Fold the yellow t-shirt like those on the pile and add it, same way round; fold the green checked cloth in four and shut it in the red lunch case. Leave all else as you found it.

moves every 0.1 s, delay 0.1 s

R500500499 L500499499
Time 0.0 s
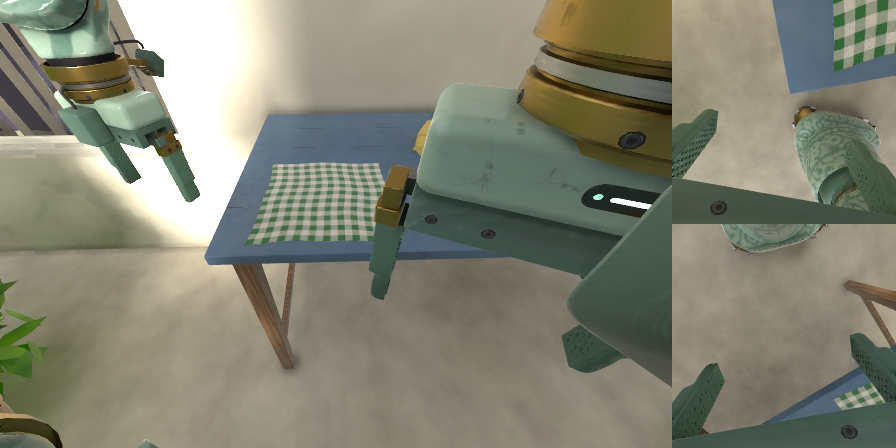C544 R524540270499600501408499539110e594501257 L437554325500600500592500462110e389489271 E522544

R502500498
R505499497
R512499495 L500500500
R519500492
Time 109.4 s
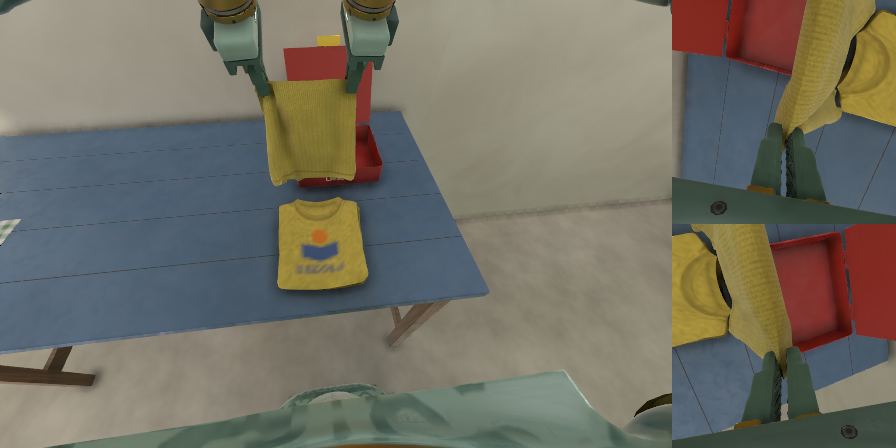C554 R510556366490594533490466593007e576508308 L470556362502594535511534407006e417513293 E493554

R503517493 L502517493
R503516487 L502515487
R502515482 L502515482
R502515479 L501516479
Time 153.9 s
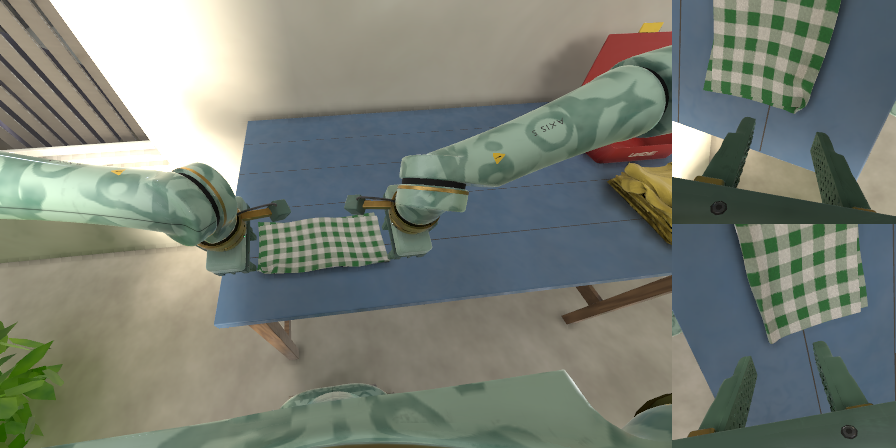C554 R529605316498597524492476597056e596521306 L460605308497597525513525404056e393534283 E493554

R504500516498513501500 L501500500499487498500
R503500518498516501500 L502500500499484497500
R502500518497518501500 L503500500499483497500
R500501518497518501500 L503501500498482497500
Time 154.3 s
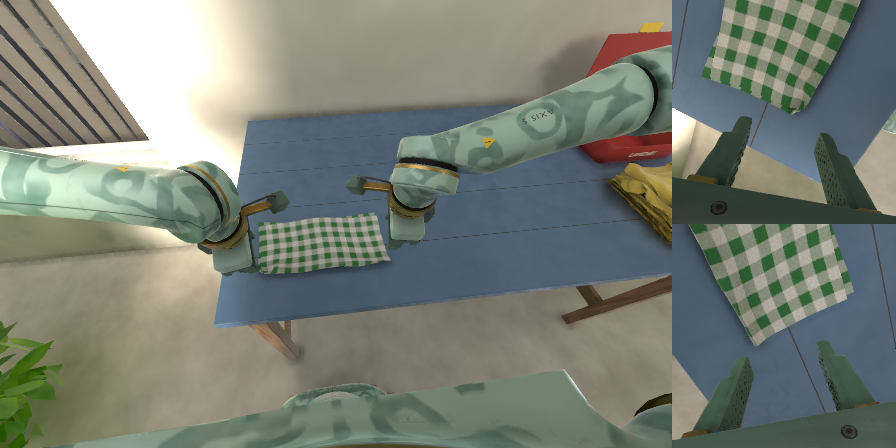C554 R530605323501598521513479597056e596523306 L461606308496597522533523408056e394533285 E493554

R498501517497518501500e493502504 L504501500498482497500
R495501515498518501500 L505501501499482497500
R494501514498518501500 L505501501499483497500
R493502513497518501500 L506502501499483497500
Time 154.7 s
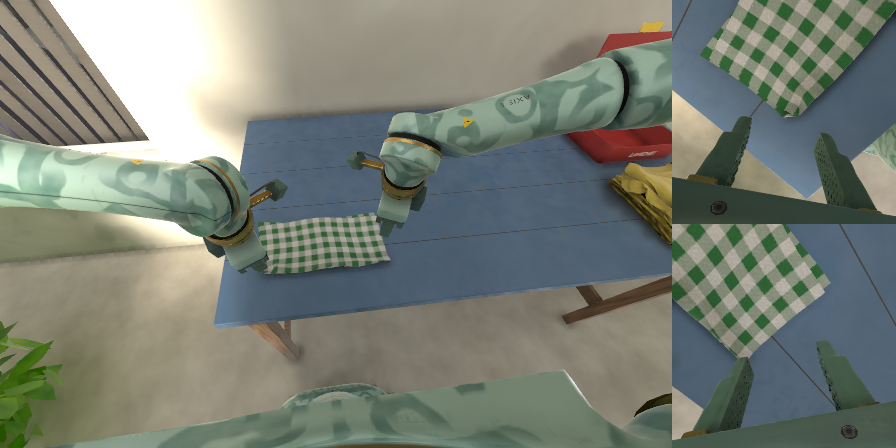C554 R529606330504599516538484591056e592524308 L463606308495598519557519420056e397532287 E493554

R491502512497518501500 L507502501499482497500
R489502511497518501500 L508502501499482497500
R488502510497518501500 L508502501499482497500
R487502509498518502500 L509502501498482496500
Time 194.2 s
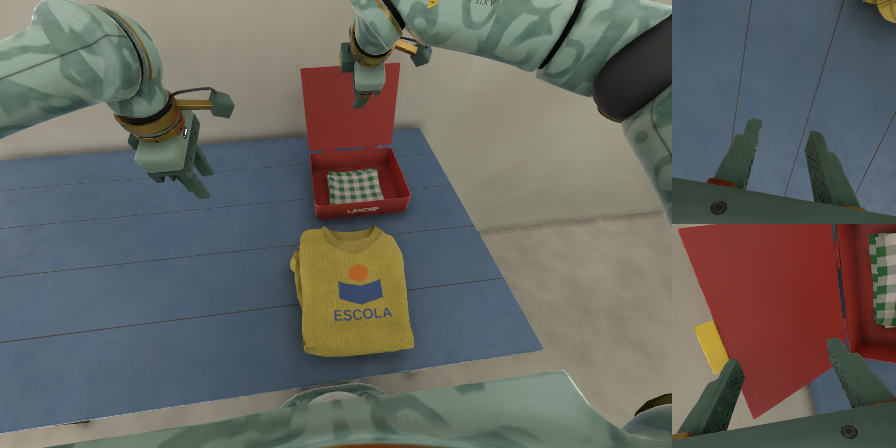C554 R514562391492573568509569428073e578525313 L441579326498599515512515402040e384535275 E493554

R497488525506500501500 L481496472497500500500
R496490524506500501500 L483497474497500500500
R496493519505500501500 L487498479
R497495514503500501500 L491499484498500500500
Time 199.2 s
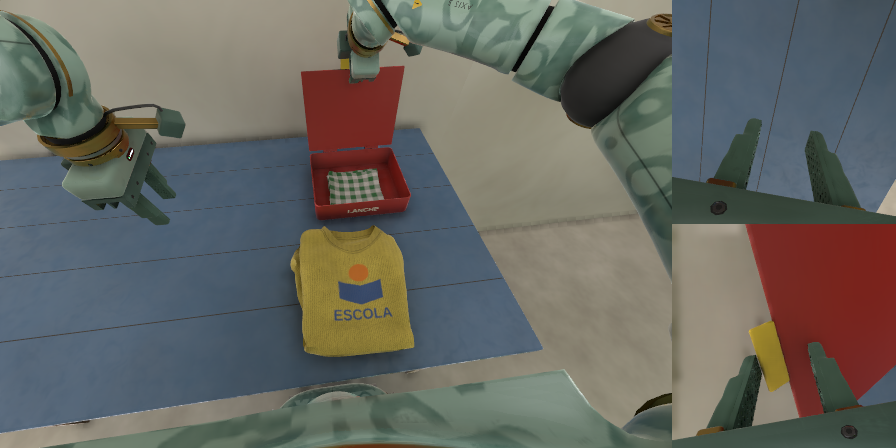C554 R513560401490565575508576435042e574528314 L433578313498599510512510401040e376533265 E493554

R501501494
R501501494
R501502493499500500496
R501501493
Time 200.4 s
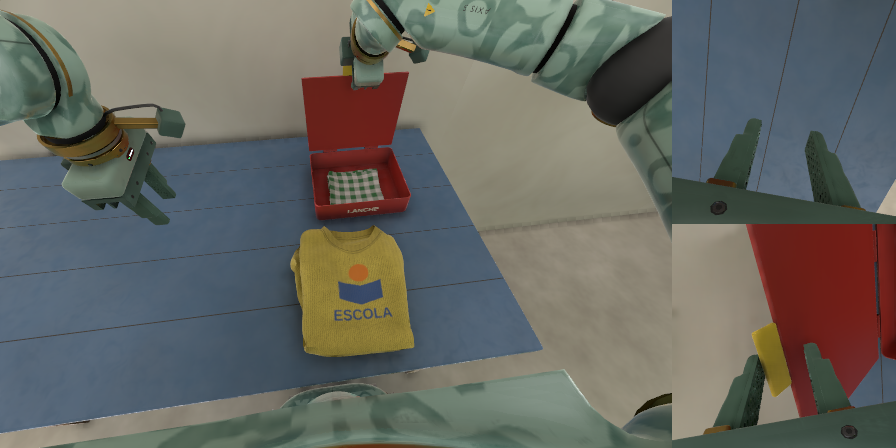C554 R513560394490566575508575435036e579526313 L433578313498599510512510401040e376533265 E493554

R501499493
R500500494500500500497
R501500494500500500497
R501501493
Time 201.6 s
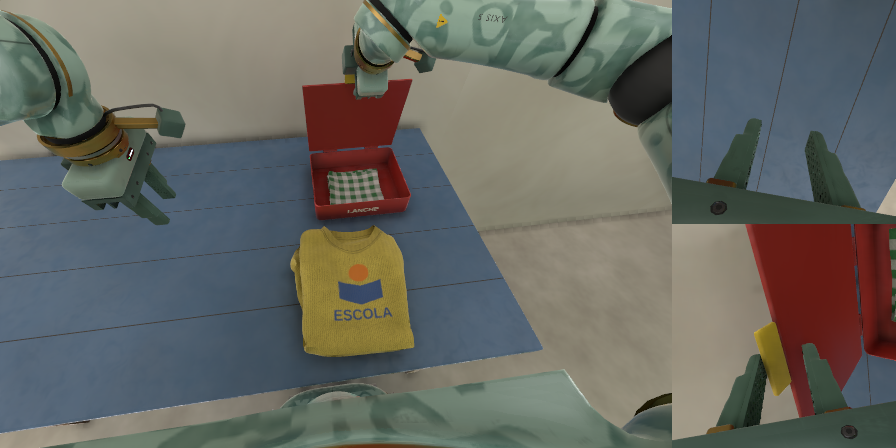C554 R514561386490566575507575435030e584526311 L433578313498599510512510401040e376533265 E493554

R501501494
R501502494
R500502494
R500502494
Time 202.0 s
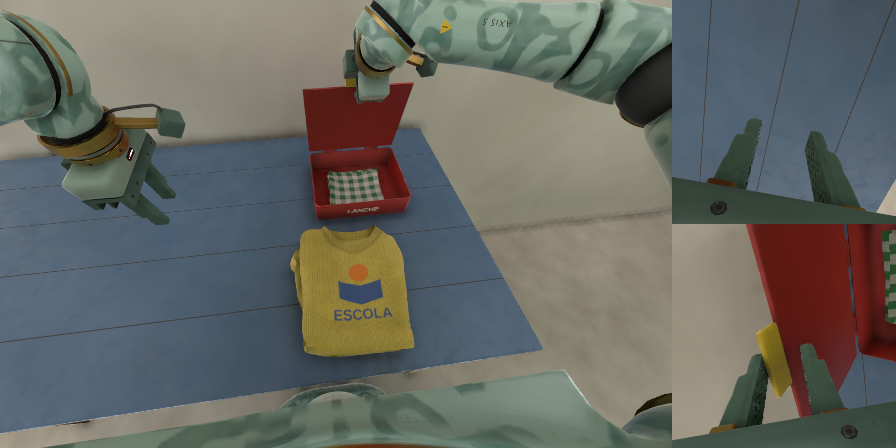C554 R515561384490566575507575435030e585526311 L433578313498599510512510401040e376533265 E493554

hold
hold
hold
R500500498500500500496
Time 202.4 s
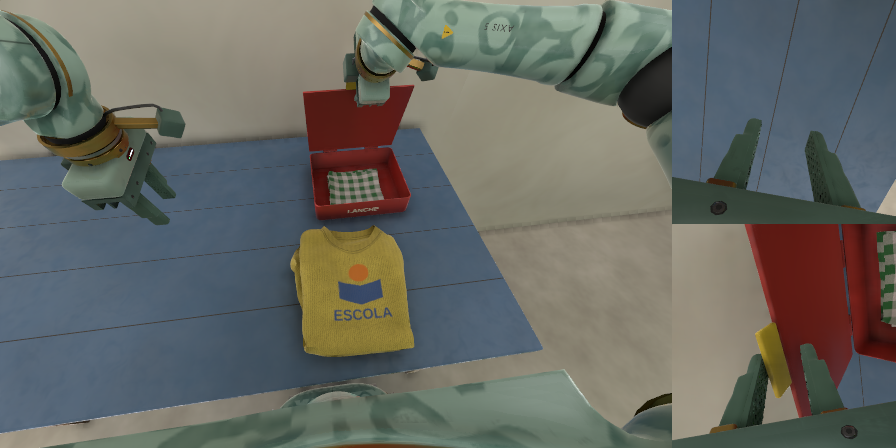C554 R515562383490566575507575435029e585526311 L433578313498599510512510401040e376533265 E493554

R501500495
R501501494499500500500
R501501494
R501502494
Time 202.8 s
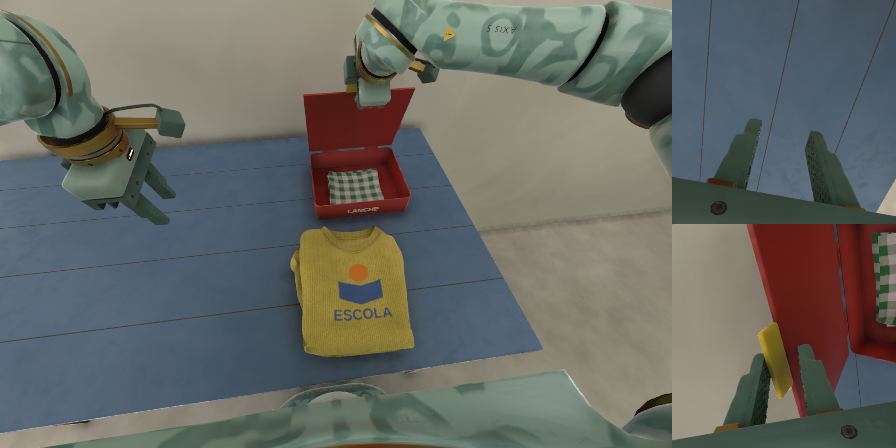C554 R515563381490566574507575434025e586526311 L433578313498599510512510401040e376533265 E493554

R501502494499500499500
R501502494
R500501494
R501502494
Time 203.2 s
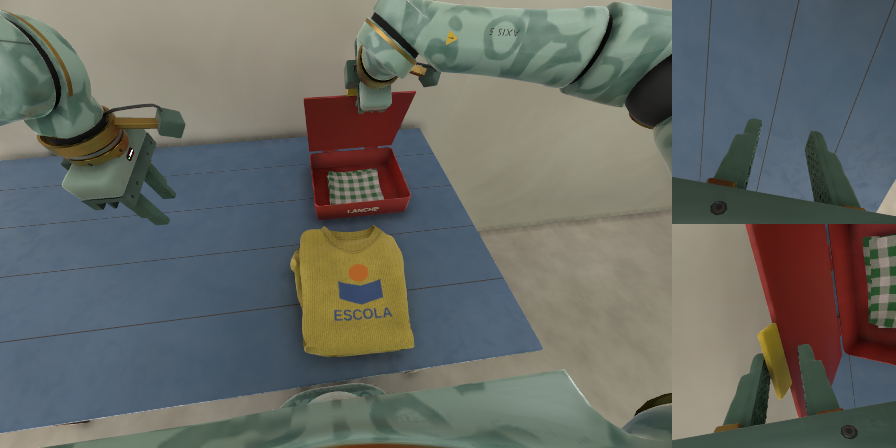C554 R515564379491567574508574433025e587526310 L433578313498599510512510401040e376533265 E493554

R501502494499500500500
R501502494
R501502494
R501502494
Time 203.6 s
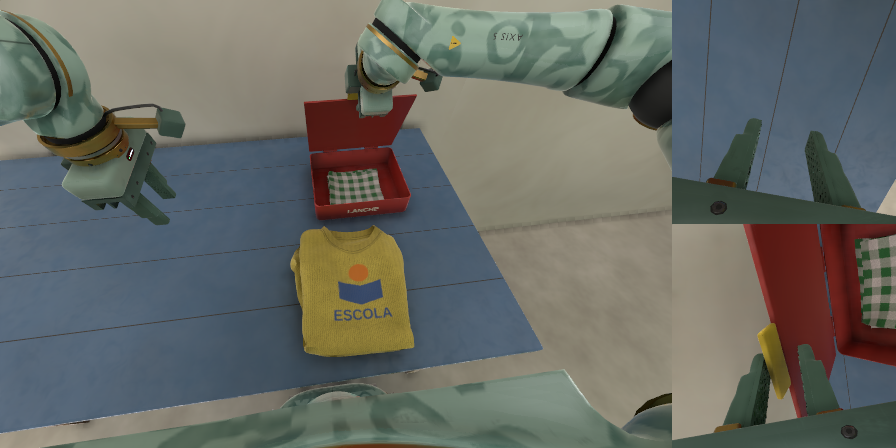C554 R516565376491568573508574433025e588526310 L433578313498599510512510401040e376533265 E493554

R501502494499500500500e501496499
R501503494
R501502494
R501502494499500499500
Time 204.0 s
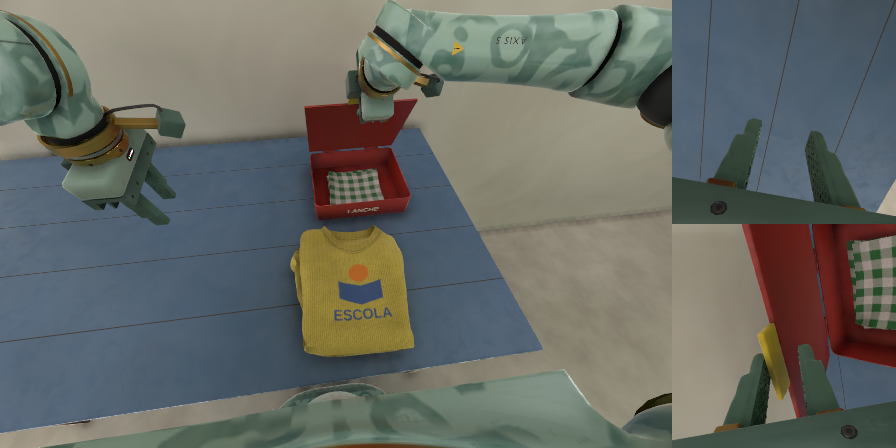C554 R516566374491568572508573432025e589525310 L433578313498599510512510401040e376533265 E493554

R501502495
R500503494
R500503494
R501503494499500500500
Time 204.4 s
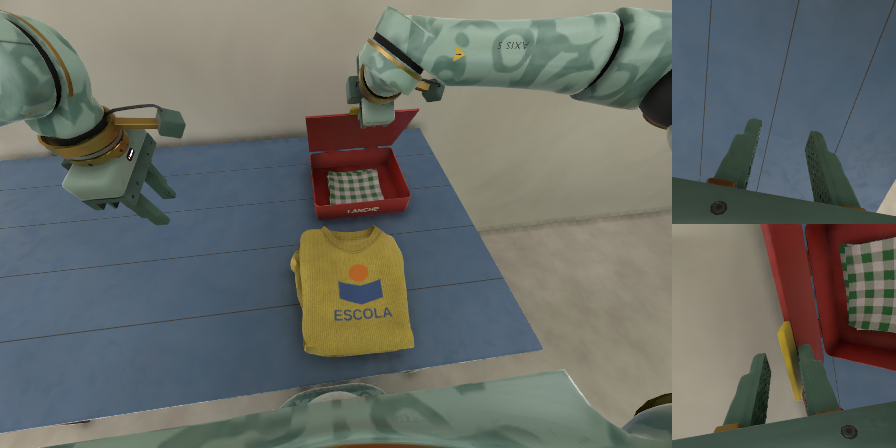C554 R516567372491569572509572432025e589525309 L433578313498599510512510401040e376533265 E493554

R501503495
R501503495
R501503494499500500500
R501503494
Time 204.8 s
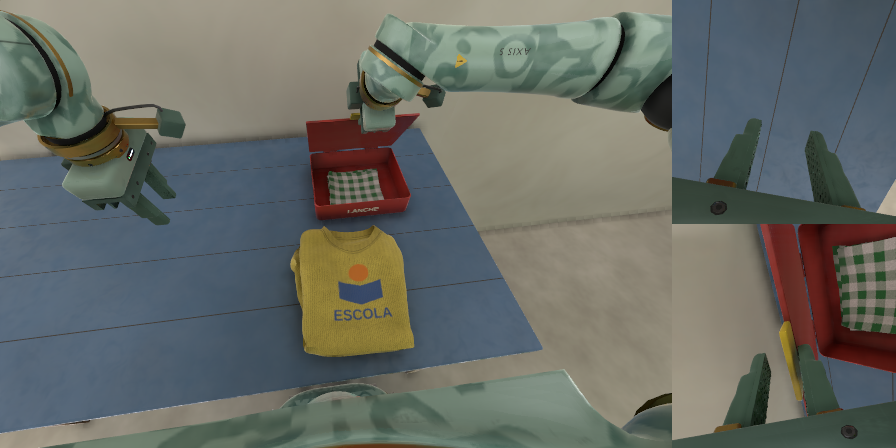C554 R516569370491570571509571431025e590526309 L433578313498599510512510401040e376533265 E493554

R501503495
R501503495
R501503495499500500500
R501503495
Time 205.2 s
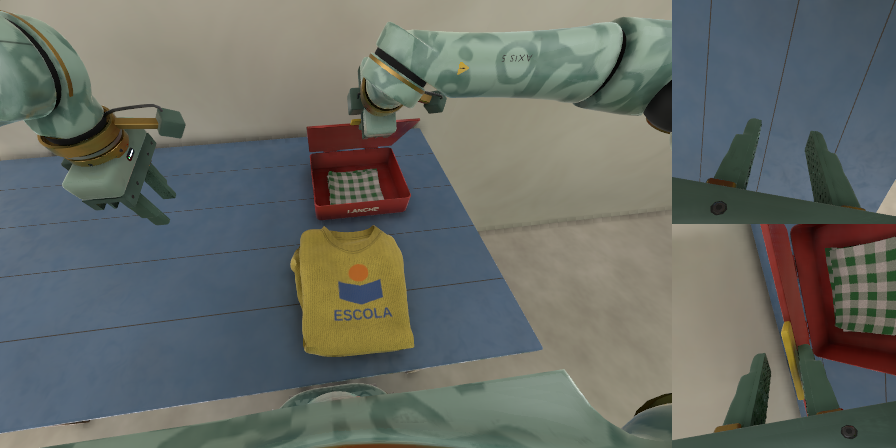C554 R517570368491570571509571430025e591526309 L433578313498599510512510401040e376533265 E493554

R500503495
R500503495
R500503495499500500500
R501504495
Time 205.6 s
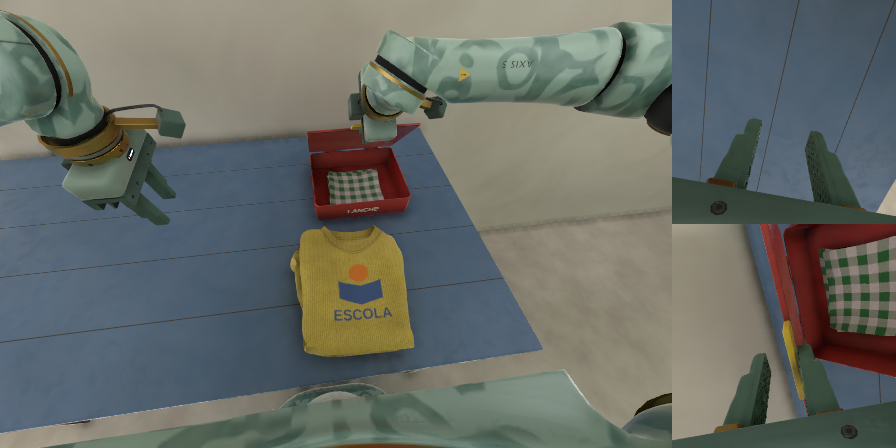C554 R517572366491571570509570429025e591527309 L433578313498599510512510401040e376533265 E493554

R501504495
R501504495
R501503494499500499500
R501503495
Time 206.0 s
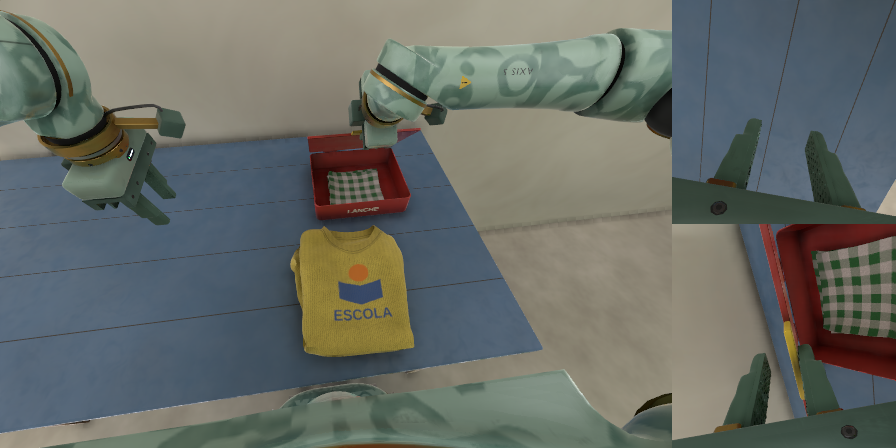C554 R517574364492572569509569429026e592528309 L433578313498599510512510401040e376533265 E493554

R500503496
R500504495
R501504495499500500500
R501504495
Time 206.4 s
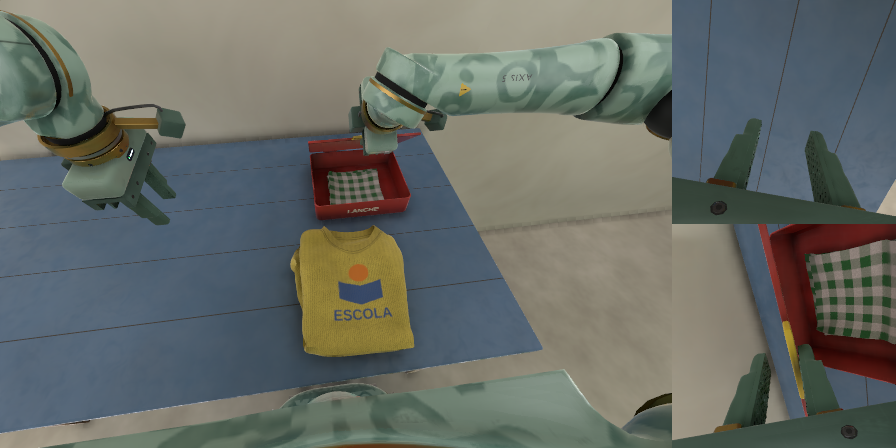C554 R517575362492572569509569428025e592528309 L433578313498599510512510401040e376533265 E493554

R501503496
R500503496
R500504496499500500500
R501505495
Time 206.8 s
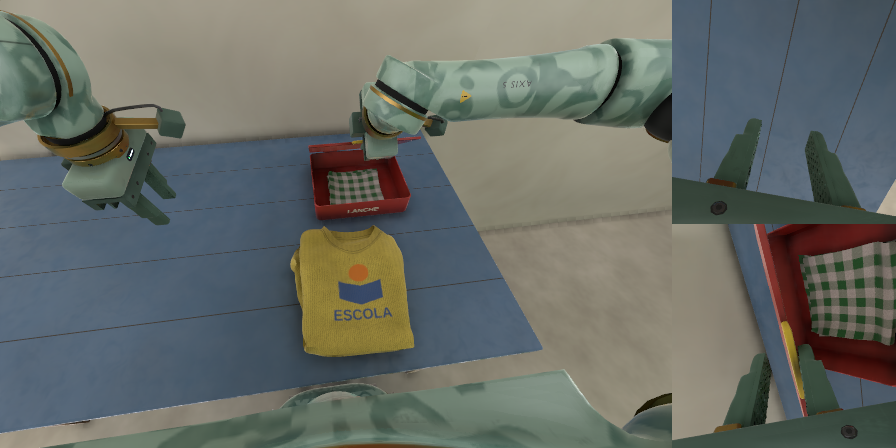C554 R517577361492573568509568427026e592529309 L433578313498599510512510401040e376533265 E493554

R501504495499500500500
R501504495499500500503
R501504495
R501505496
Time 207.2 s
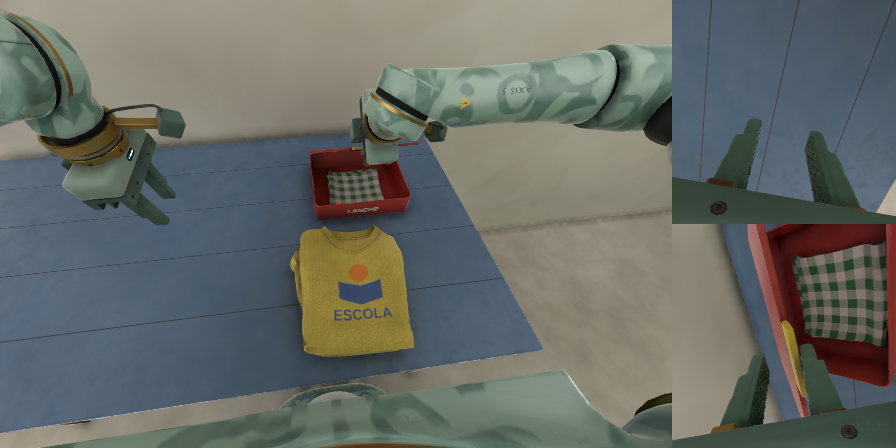C554 R518579359492574567509567427029e593530309 L433578313498599510512510401040e376533265 E493554

R501504496499500500500
R501504496
R500504496499500500500
R500504496
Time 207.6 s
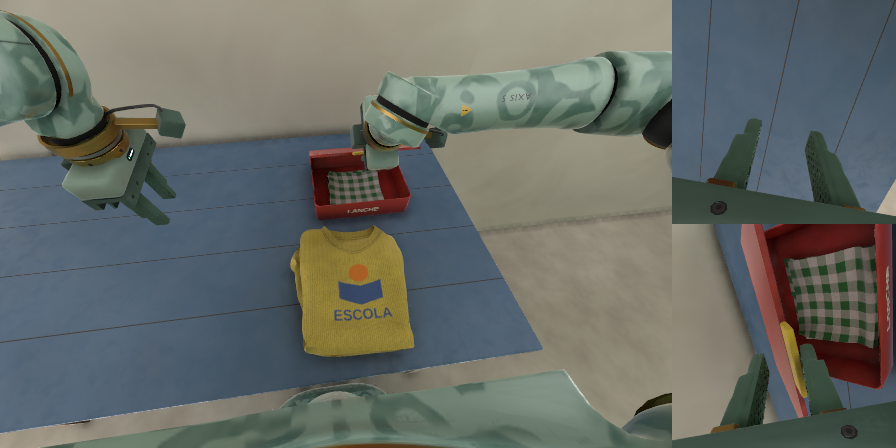C554 R518582357492575566509566426029e593531308 L433578313498599510512510401040e376533265 E493554

R500504496499500500500
R501504496
R501505496499500500500
R501505496
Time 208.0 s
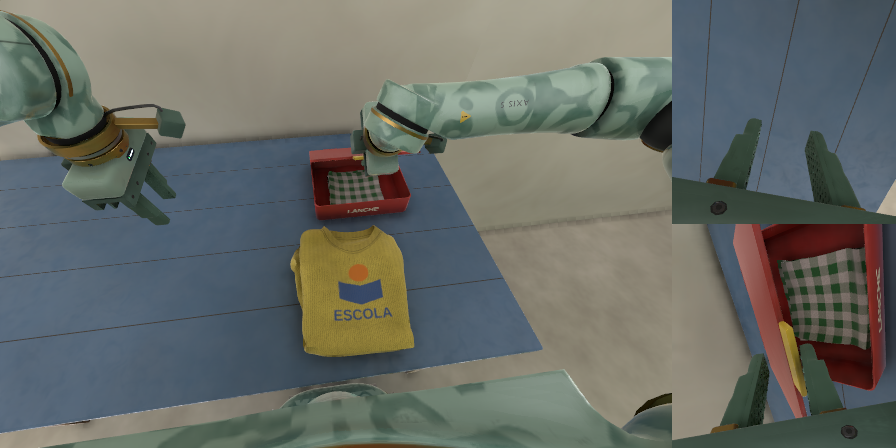C554 R518584356492576565509565425029e593532308 L433578313498599510512510401040e376533265 E493554

R500505496499500500500
R500504496499500500503e500497500
R500504496e500497500
R500504496499500499500e499500501
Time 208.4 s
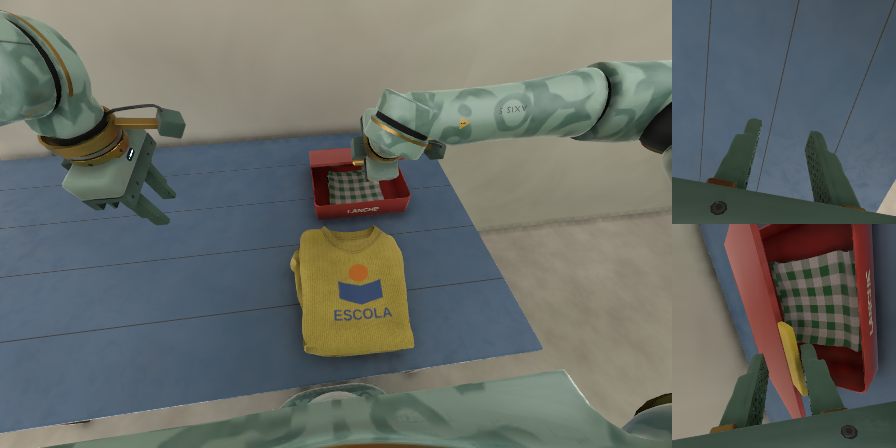C554 R518586354492576564509565424032e593532308 L433578313498599510512510401040e376533265 E493554

R501505496
R501505497499500500500
R501504497
R500504496499500500500
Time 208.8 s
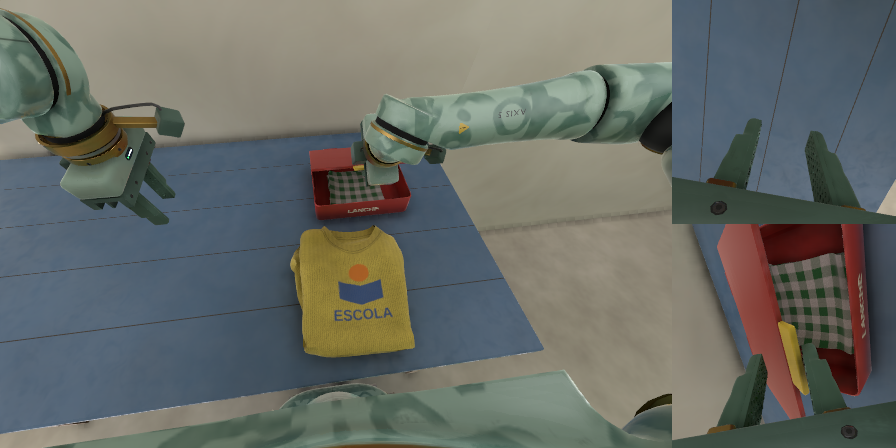C554 R518588353492577563510563423032e593532308 L433578313498599510512510401040e376533265 E493554

R500505497
R500505497499500500500
R501505497499500500500
R501505497499500500500
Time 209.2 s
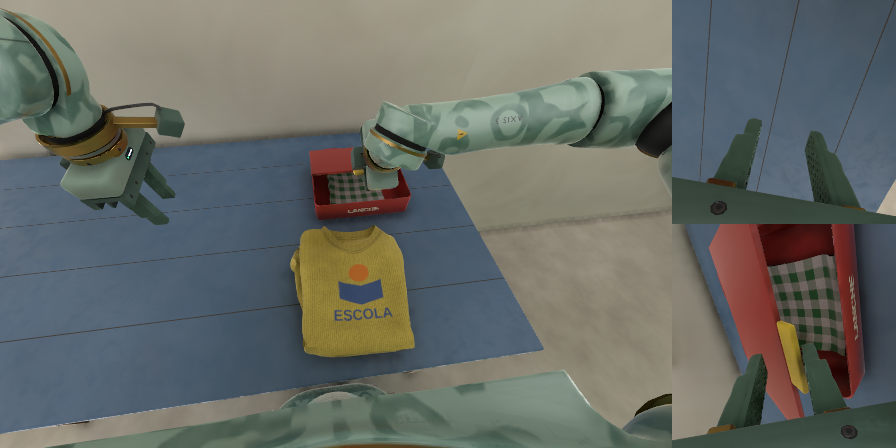C554 R518590352492578562510562422032e593534308 L433578313498599510512510401040e376533265 E493554

R500505497499500500504
R500505497498500500500
R500506497
R501505498499500500500
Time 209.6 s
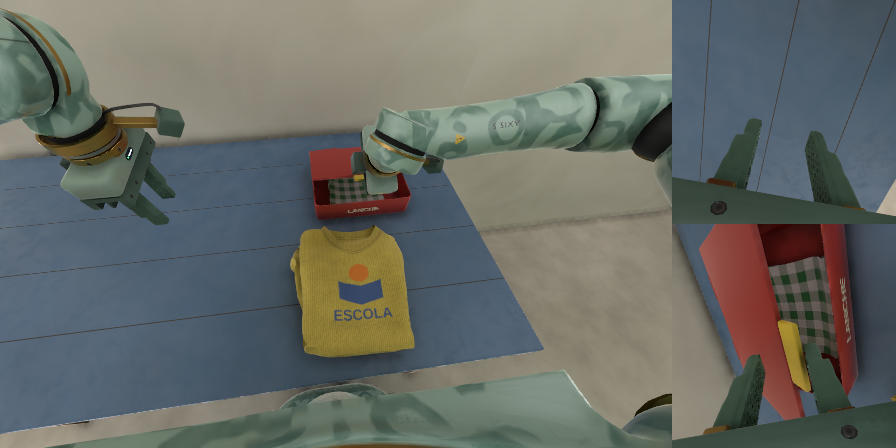C554 R519592351492580560510561421036e593535309 L433578313498599510512510401040e376533265 E493554

R501505498499500499500
R501505498
R500505497499500500500
R500506497498500500500
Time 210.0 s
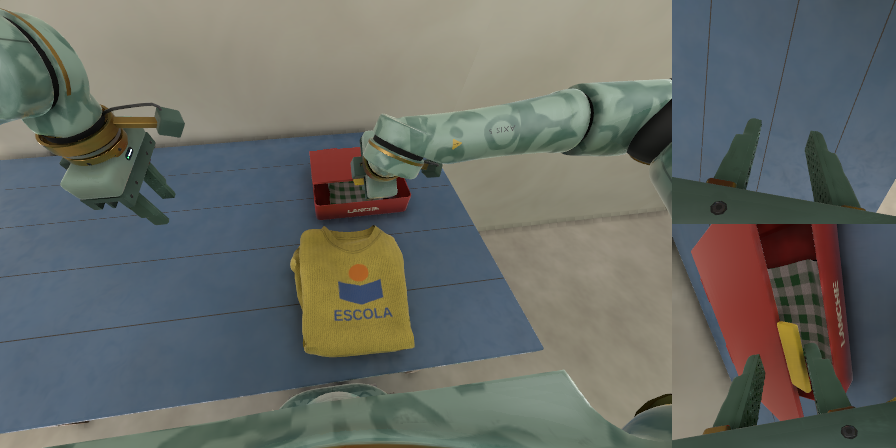C554 R519595350493580559510559420036e593536309 L433578313498599510512510401040e376533265 E493554

R500506498
R500505498499500500500
R500505498499500500500
R500505498498500500500
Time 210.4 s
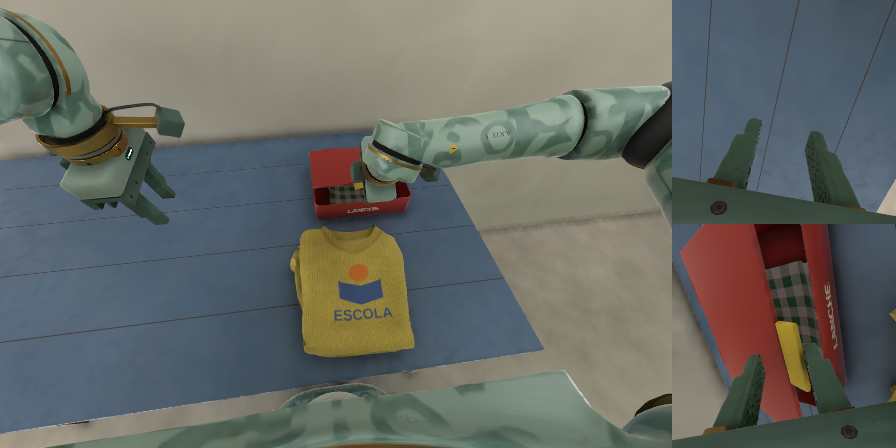C554 R519597349493582557510558419036e593538309 L433578313498599510512510401040e376533265 E493554

R500506499499500500506
R500505499499500500500
R501506499
R500505499499500500500
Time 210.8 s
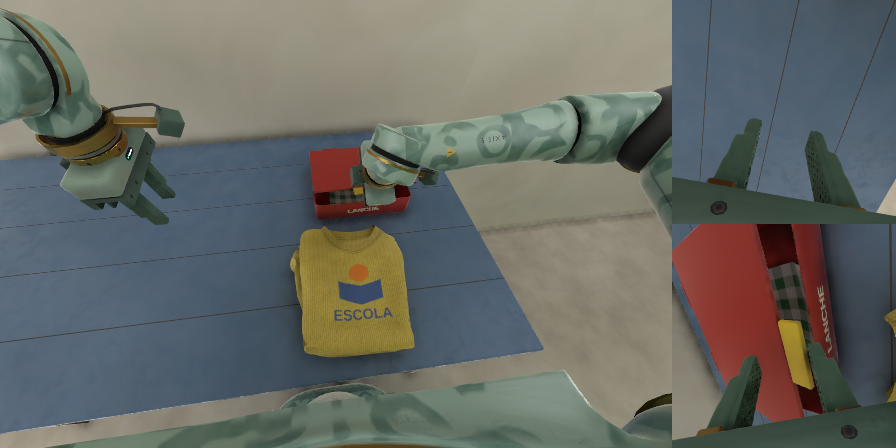C554 R519600349493583556510556418042e593539309 L433578313498599510512510401040e376533265 E493554

R500505500499500500500
R500505500499500500504
R500506500499500500500
R500506499499500500500
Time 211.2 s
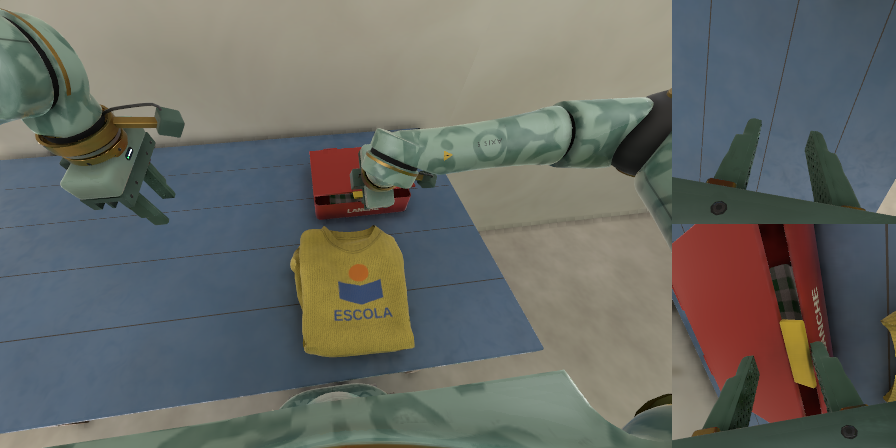C554 R519603349493584554510555417046e592541309 L433578313498599510512510401040e376533265 E493554

R500505499499500500500
R500505499499500500500
R500505499499500500500
R500506500499500500503e497498501
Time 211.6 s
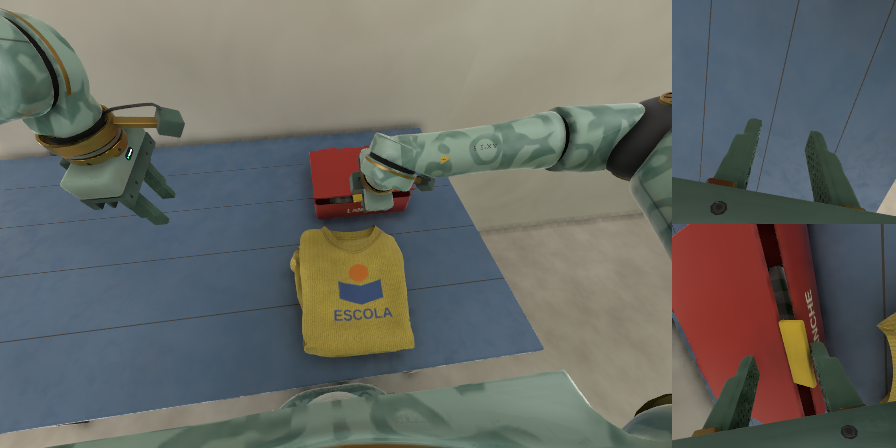C554 R519605349493585553510553416046e592542309 L433578313498599510512510401040e376533265 E493554

R500506500498500499500e497499501
hold
R500501499500500500500
hold
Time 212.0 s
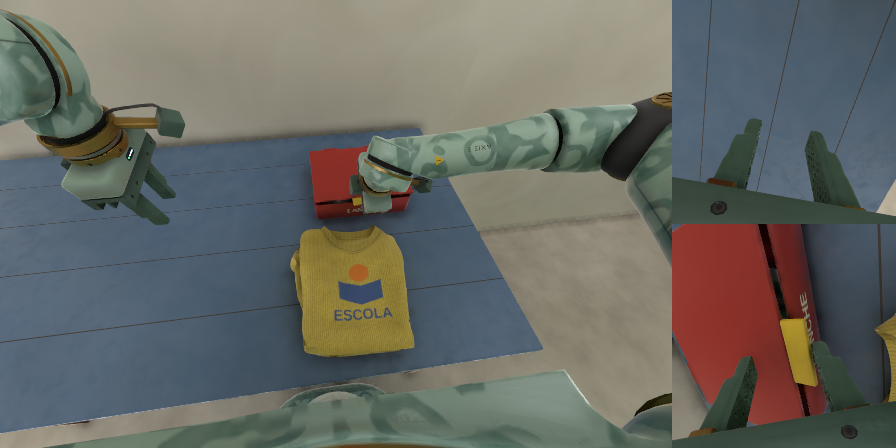C554 R519607349494585552511552415049e591542309 L433578313498599510512510401040e376533265 E493554

hold
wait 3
R500501500499500500500
R500503500498500500500
R500504499498500500500
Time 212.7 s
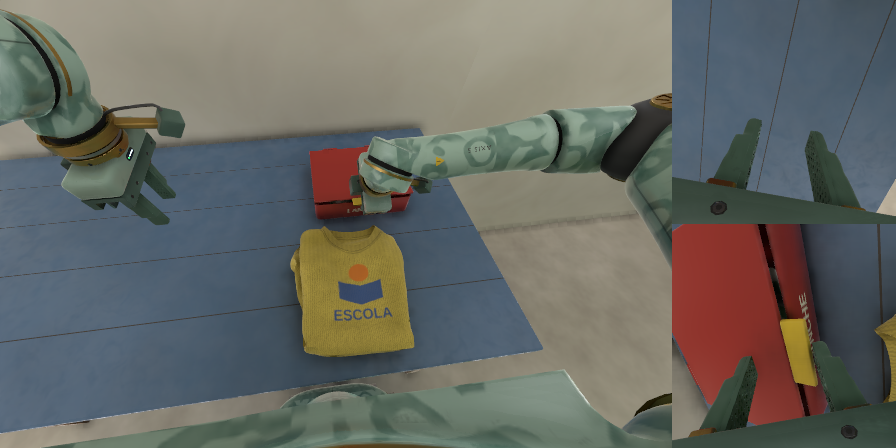C554 R519608349494586551511551415049e591542309 L433578313498599510512510401040e376533265 E493554

R500504499498500500500
R500503499498500500500
R500503500498500500500
R500503500498500500500
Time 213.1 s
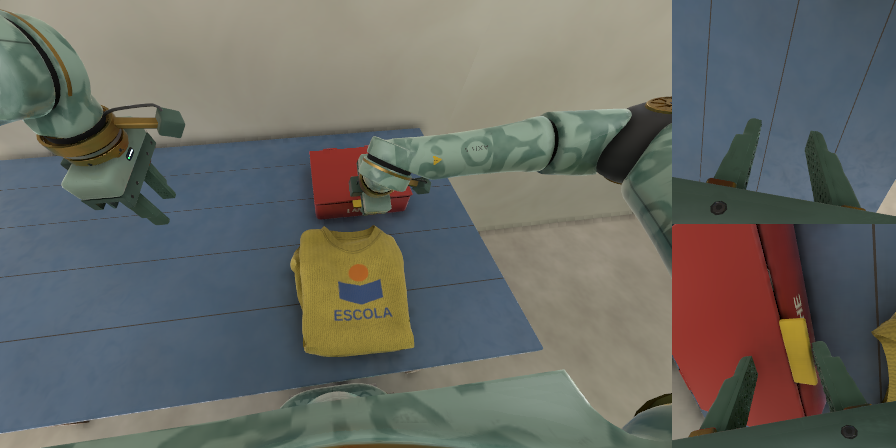C554 R519610349494588548511548413049e591544309 L433578313498599510512510401040e376533265 E493554

R500503500498500500500
R501503499498500499500
R501504499498500499500
R500504499
